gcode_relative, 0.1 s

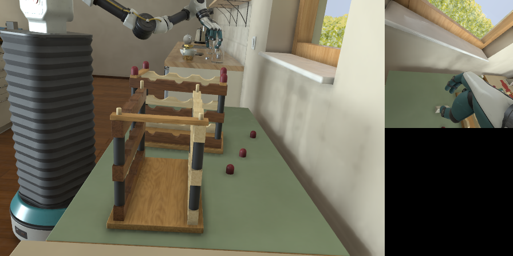R 429 -666 358, -1 0 -100, -13 -99 0, 39, tips 15 20 124, 24 73 126, 6 74 125, -10 40 66, -21 40 59. Base. Camera -1038 -1382 455, 83 45 -32, 50 -87 7

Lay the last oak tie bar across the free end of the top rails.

G91 G1 X0.8 Y1.2 Z0.4 A0.0 B0.0 C0.0 S39.5
